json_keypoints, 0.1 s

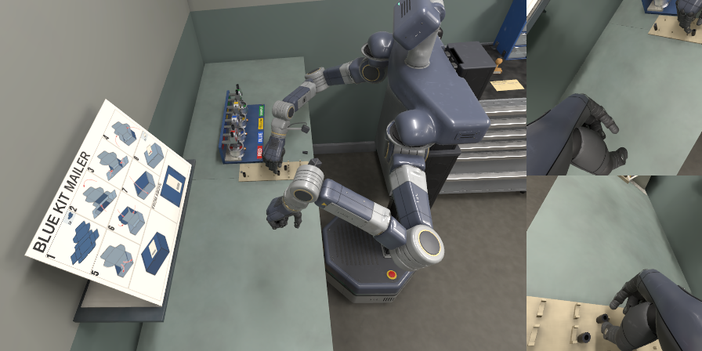R 464 -6 48, 0 0 -100, 42 91 0, 11, tips 15 29 124, 15 65 125, 7 44 74, -10 40 66, -22 39 60. L 419 373 241, -24 11 -96, -88 40 26, 12, tips 15 -27 124, 15 -65 125, 7 -43 74, -10 -40 66, -22 -39 60. Base. Camera 410 880 1074, 8 -64 -77, -100 -2 -9
{"right": {"points": [463.7, -5.8, 167.8, 457.1, -19.9, 47.8, 469.9, 8.0, 47.8], "thumb": [14.9, 28.8, 123.9], "index": [15.1, 65.2, 125.3], "middle": [6.5, 43.8, 73.9], "ring": [-9.6, 40.1, 66.2], "little": [-21.6, 38.6, 59.9]}, "left": {"points": [447.9, 359.7, 357.0, 405.0, 379.0, 245.4, 433.1, 366.1, 237.0], "thumb": [14.9, -27.3, 124.0], "index": [15.5, -65.5, 125.1], "middle": [6.6, -43.2, 73.9], "ring": [-9.7, -40.2, 65.8], "little": [-21.5, -38.9, 59.6]}, "base": [0.0, 0.0, 0.000]}

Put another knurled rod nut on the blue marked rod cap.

{"right": {"points": [463.9, -5.8, 151.5, 457.5, -19.9, 31.5, 470.3, 8.1, 31.5], "thumb": [15.0, 28.7, 123.9], "index": [15.5, 65.8, 125.2], "middle": [6.5, 43.8, 73.0], "ring": [-9.7, 40.6, 65.8], "little": [-21.4, 38.6, 59.9]}, "left": {"points": [448.0, 359.6, 356.9, 405.2, 378.9, 245.4, 433.0, 366.2, 237.0], "thumb": [14.7, -27.2, 124.0], "index": [14.5, -65.6, 124.8], "middle": [6.5, -43.2, 73.9], "ring": [-9.8, -40.3, 65.9], "little": [-21.3, -38.8, 59.6]}}
